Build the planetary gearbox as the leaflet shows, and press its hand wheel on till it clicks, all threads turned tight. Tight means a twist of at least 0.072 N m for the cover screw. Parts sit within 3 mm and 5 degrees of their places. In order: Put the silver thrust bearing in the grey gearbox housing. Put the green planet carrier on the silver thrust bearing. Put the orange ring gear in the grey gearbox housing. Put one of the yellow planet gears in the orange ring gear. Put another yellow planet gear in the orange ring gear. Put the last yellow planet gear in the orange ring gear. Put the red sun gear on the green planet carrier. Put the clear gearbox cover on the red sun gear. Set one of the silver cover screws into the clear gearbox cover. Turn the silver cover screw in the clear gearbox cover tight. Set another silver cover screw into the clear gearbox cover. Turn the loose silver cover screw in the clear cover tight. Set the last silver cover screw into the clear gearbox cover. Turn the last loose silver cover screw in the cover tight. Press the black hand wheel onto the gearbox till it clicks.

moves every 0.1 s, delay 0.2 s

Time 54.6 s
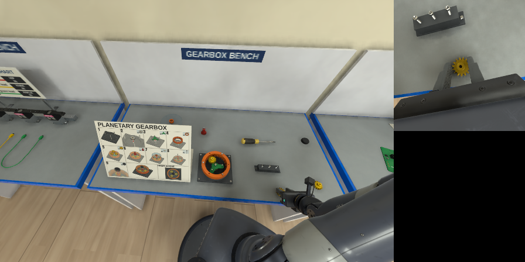C553 R600684301500583556600500499034e602551269

hold
R500499499500501500473
hold
hold
R500500500
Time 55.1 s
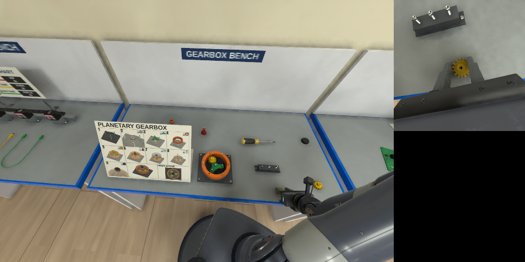C553 R600685301501583556600500499032e603552271

hold
hold
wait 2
R498490502500499500500
R493481505500497500500
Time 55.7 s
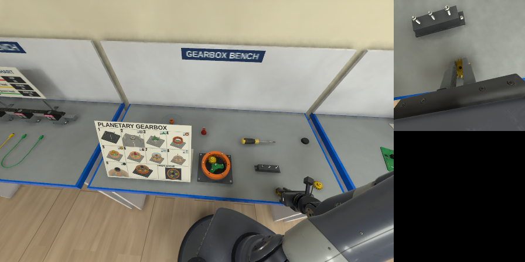C553 R600685301501583556600500499015e603551271

R479476513501492500500
R466477522501488500500
R457480526500485500500
R452483526500483501500
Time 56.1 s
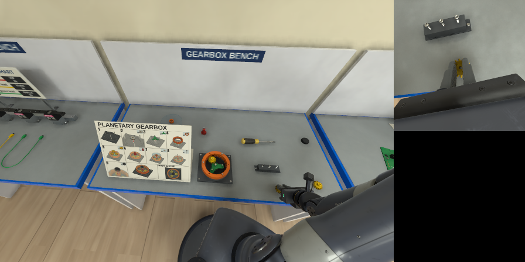C553 R595678304498583556600500504015e594545270

R449485524500482501500
R448487521501483501500
R447488518501483501500
R445488516500483501500
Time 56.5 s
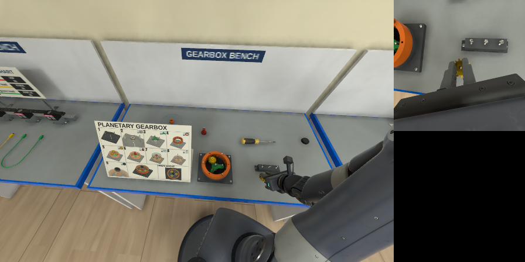C553 R576670316485583553596500528015e577538274

R445490513500483501500
R444492510501483501500
R443494506501483501500
R443496503500484501500
